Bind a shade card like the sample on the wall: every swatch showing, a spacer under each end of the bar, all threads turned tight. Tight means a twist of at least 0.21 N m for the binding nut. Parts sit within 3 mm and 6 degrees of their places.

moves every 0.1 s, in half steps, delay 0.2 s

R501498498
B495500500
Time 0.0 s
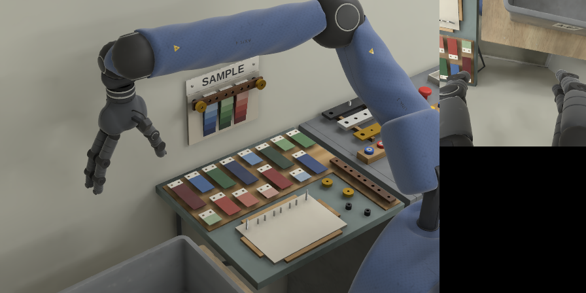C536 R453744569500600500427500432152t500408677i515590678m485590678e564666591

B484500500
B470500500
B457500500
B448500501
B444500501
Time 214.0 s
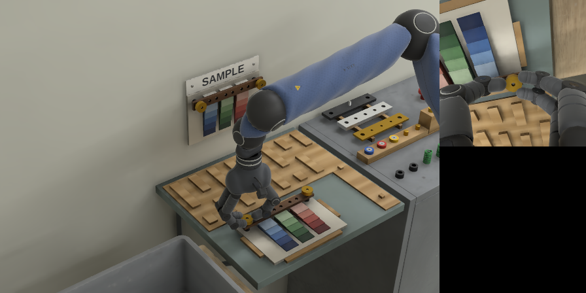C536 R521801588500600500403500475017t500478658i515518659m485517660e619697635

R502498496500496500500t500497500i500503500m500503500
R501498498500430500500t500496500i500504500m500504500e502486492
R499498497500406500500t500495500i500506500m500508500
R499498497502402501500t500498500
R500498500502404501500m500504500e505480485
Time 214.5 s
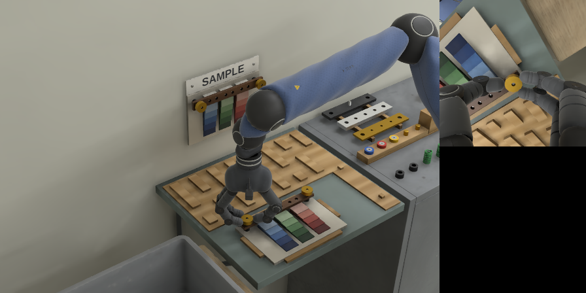C536 R521801589500600499400500497024t500474658i515521660m485520660e618699636

R501496498500404500500
R499496497500404500500e505478485
R498496499500404500500
R499498497500404500500e504478484
R499498497500404500500
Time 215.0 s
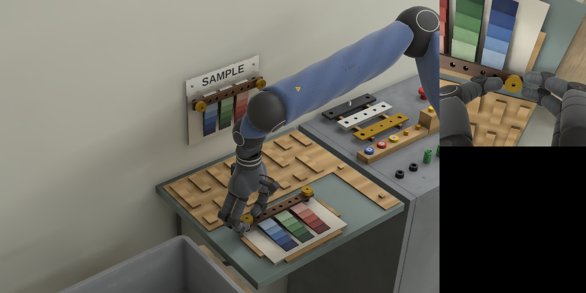C536 R520801589500600500442500418031t500472658i515526660m485526660e620692631

R499498497500402500500
R499498497500402500500e504478482
R499496497500404500500
R499496497500404500500e504476479
R499498497499404502500
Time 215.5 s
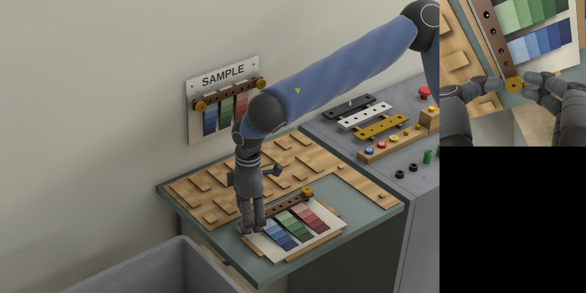C536 R520801589500600500531500405031t500472658i515526660m485526660e621686626

R500498496499404502500e504478478
R500498496502404501500
R500496496502404501500
R499496497500404500500e503476477
R501498498500402500500
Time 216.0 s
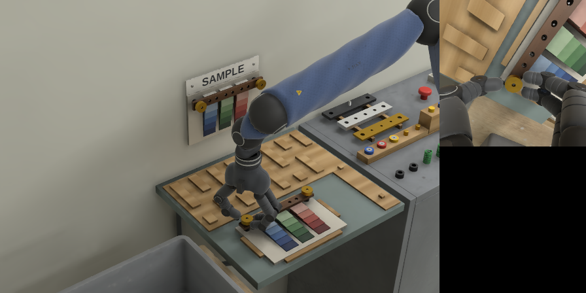C536 R520801588500600500594500467031t500472658i515526660m485526660e622679619

R502498496500402500500e503476472
R500498496500402500500
R500496496499402502500e502476470
R499496497499400502500
R501496498500398500500
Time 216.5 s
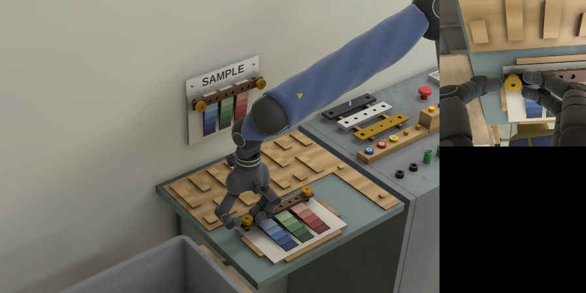C536 R520801588500600500582500557031t500472658i515526660m485526660e623671611

R501498498500400500500
R499498497500400500500e498478463
R501498498500400500500t500503500i500499500m500499500
R502496496500400500500t500507500i500495500m500495500
R501496498500400500500e498478459
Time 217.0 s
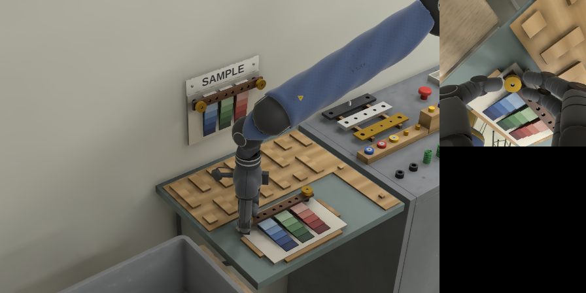C536 R520801588500600500500500600031t500472658i515526660m485526660e623664601

R501498498500418500500t500499500i500495500m500495500
R501498498500458500500t500497500i500495500m500495500
Ri500495500m500500501
Rt500501500i500500499m500499500
Rt500504499i500499499m500498499
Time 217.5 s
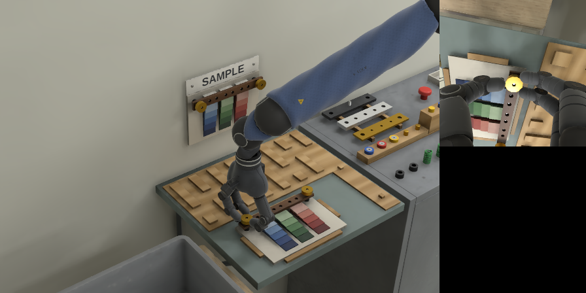C536 R521801588500600500431500573023t500475658i515520660m485521660e623659591

Rt500506498i500498498m500496498
Rt500505498
R500498496500508500500t500506498i500495498m500495498
R500498496500542500500t500510495i500491496m500491496
R499498497500578500500t500514493i500487494m500487494
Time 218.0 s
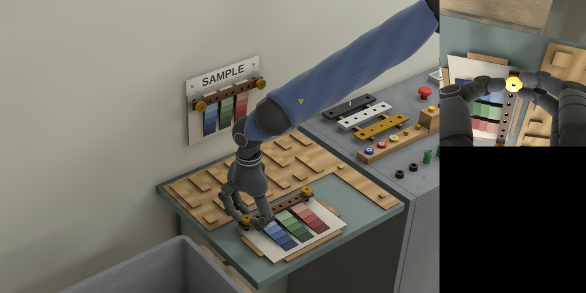C536 R521801588500600500432500573019t500477658i515519659m485519660e623659591

R499498497500596500500t500515492i500486493m500486493e501524543
R499498497500600500500t500515492i500485493
R499498497500598500500
R499498497500598500500e496526538
R499498497501598498500t500516492i500485493m500486493
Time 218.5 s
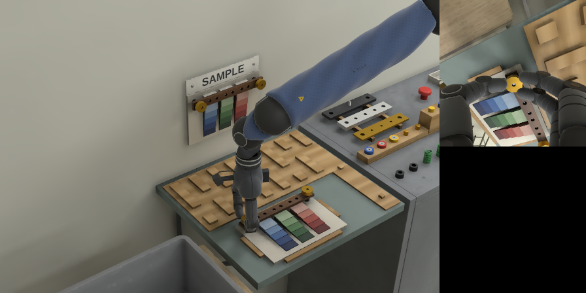C536 R520801588500600499494501600017t500479657i515519659m485518660e624664600

R499498497501600498500
R499498497500598500500
R499498497503598499500e494526530
R501498498501600498500
R500498496501600498500e493526528
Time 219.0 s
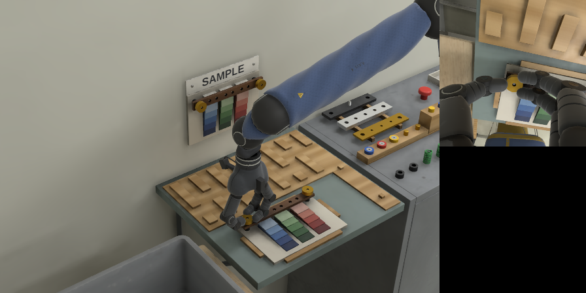C536 R520801588499600499577501564015t500480657i515517659m485518660e624671612

R499498497501598498500
R499498497501598498500
R501498498500598500500e493528528
R501498498501600498500
R502498496501598498500
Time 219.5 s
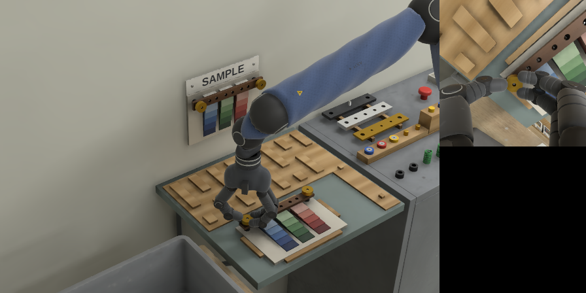C536 R520801589500600500597500474015t500480657i515517660m485518660e623679620

R500498496500598500500e491528522
R500498496498598499500
R500498496498596499500e492528521
R499498497501594498500
R500498496501594498500
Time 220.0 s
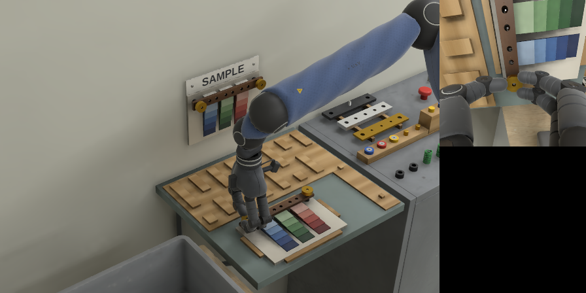C536 R520801589499600500536500407015t500480657i515517660m485518660e622686626

R500498496498594499500e494528521
R500498496498596499500
R499498497500596500500e493526519
R499498497500596500500t500514493i500487492m500487494
R499498497500594500500t500516492i500485491m500486493e496526518
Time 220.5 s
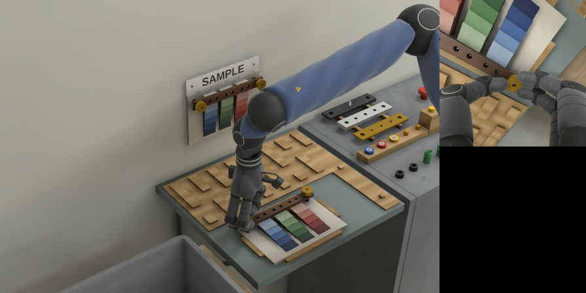C536 R521801589500600500449500414015t500480657i515517660m485518660e620692631

R499498497500590500500e496520513
R497498496500570500500e501500503
R497498496499544502500e506484492
R499498497499522502500
hold
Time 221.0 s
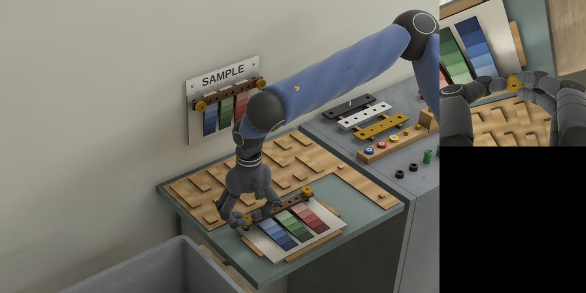C536 R521801589501600500402501478015t500480658i515516660m485518660e618696633

hold
R497498496500518500500e504488491
R497498496500532500500e506476483
R497498496500536500500
R499498497499532502500
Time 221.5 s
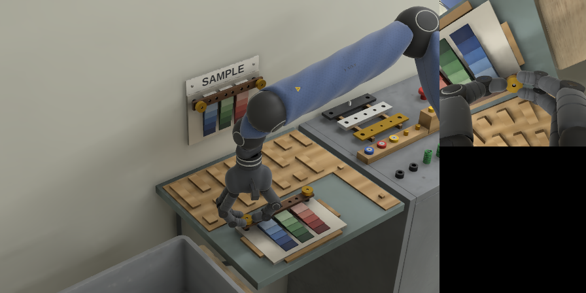C536 R521801588501600500400501492015t500479658i515515660m485519660e619693631

R498498499499522502500
Ri500488492m500482492e502500501
hold
hold
Rt500513494i500492494m500486494
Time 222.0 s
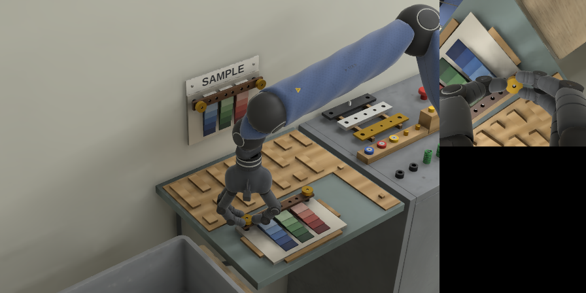C536 R521801588501600500401501513015t500479658i515514659m485520660e620691630

Rt500504498i500497498m500495498
Rt500499500i500501500m500500501
Rt500498500i500502500m500502500
Rt500497500i500504500m500503500
Rt500496500i500505500m500504500
Rt500493502i500513500m500507500
Rt500493502i500513500m500504500
R501496498t500498500i500511500m500502499
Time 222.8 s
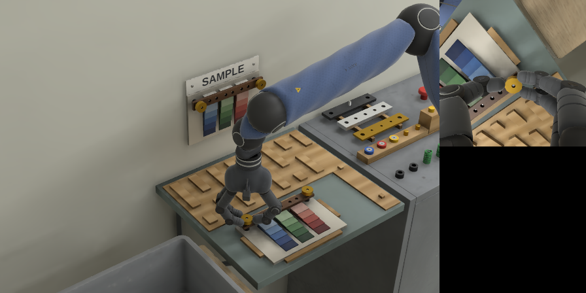C536 R520801588500600500401500514023t500475658i515517660m485524661e620691630

Ri500503500
Ri500499500
Ri500497500
hold
hold
R499494497500494500500t500492502i500509503m500509503
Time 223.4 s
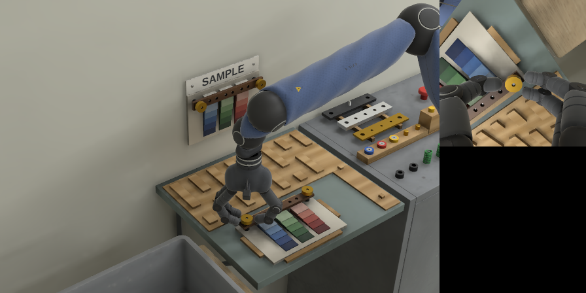C536 R521801589500600500401500514034t500471658i515528660m485527660e620691630

R499488497500488500500t500489507i500512508m500512508
R500482496500482500500t500488509i500511508m500511508
R502476496500476500500i500507506m500507506
R501468498502472501500e512464472
R503462499502470501500t500497502e519446458
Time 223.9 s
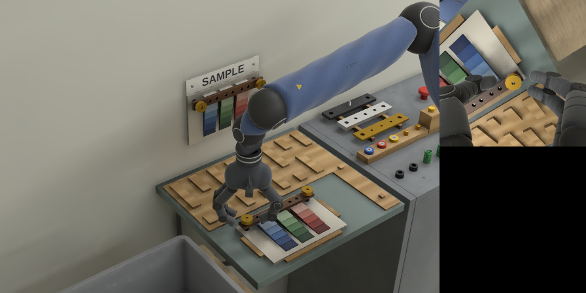C536 R521798588500600499400500503057t500460666i515539668m485539668e621690630

R506456496500468500500t500499500e521452463
R510452498500466500500t500500499
R514452503500464500500
R518452504500464500500
R522454504500466500500
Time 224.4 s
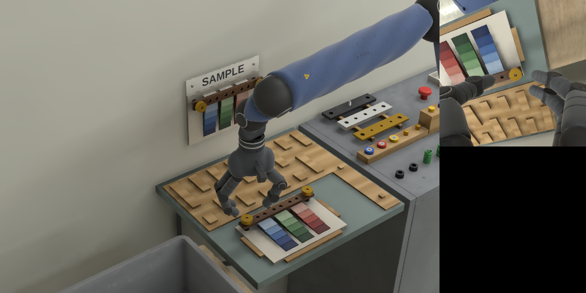C536 R522787589500600500404500472061t500457668i515541669m485541669e626678621

R523456503500468500500e531472482
R523462503501468498500
R521468504501470498500
R517474502500474500500
R513478502500478500500
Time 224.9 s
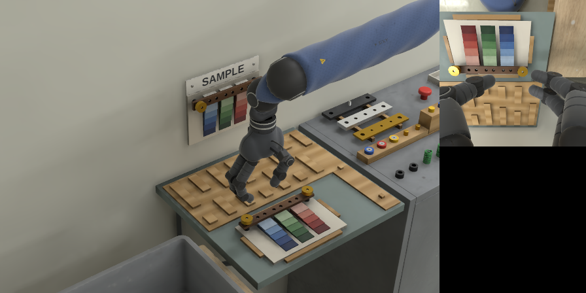C536 R528776591500600500418500443061t500458667i515541669m485541669e636670617

R509482500501486498500
R505486498501494498500
hold
hold
hold
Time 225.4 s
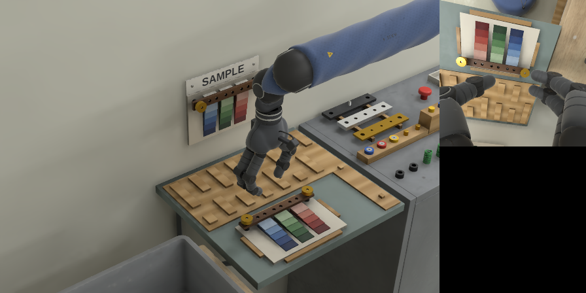C536 R531771592500600500427500432061t500458667i515541669m485541669e640667615

hold
hold
hold
hold
hold
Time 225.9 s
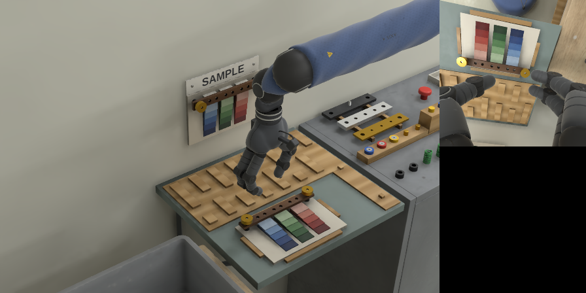C536 R531772592500600500427500432061t500458667i515541669m485541669e640667615

hold
hold
hold
hold
hold
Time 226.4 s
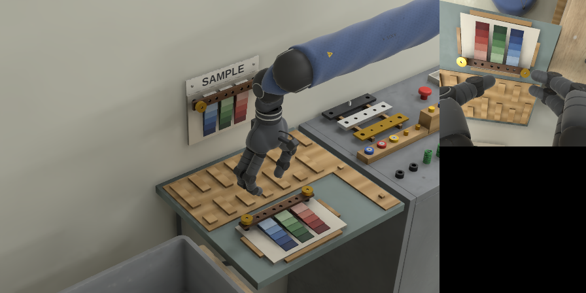C536 R531772592500600500427500432061t500458667i515541669m485541669e640667615

done
